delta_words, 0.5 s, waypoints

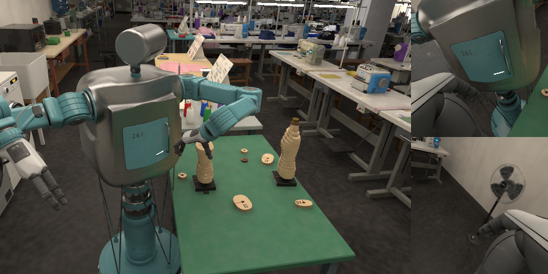R -341 444 559, 24 95 20, 63 0 -78, 96, tips 15 -11 123, 21 103 125, 4 104 125. L -14 532 901, 8 95 30, 97 0 -26, 94, tips 15 8 124, 21 -101 126, 4 -101 125. Base. Camera 866, 2 46 89, 100 -4 0

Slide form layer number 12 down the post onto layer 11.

R right 0t500499500i500501500m500500500 L right 120 down 129 away 69 ccw 17 open 1t500500500i500500500m500500500 B500500500
